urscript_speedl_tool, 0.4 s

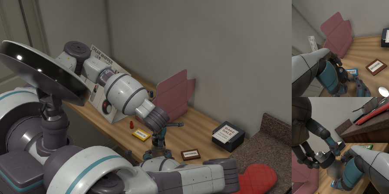R 18 1231 1182, 10 38 92, 99 0 -11, 60, tips 21 17 153, 30 97 155, 6 97 155. L 22 1151 1195, 0 100 1, 9 1 -100, 71, tips 21 -13 153, 34 -103 155, 9 -104 155. Base. Camera 1299, -2 60 80, 100 3 0

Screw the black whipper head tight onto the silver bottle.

speedl(in_tool([0.000, 0.000, 0.000, 0.00, 0.00, 0.00]), a=5) # right
rq_move(159) # right
set_thumb([0.000, 0.000, 0.000]) # right
set_index([0.000, 0.000, 0.000]) # right
set_middle([0.000, 0.000, 0.000]) # right
speedl(in_tool([0.001, 0.000, -0.001, 0.00, 0.00, 0.02]), a=5) # left
rq_move(123) # left
set_thumb([0.000, -0.015, 0.000]) # left
set_index([0.000, 0.013, 0.000]) # left
set_middle([0.000, 0.015, 0.000]) # left
set_base([0.000, 0.000, 0.000])
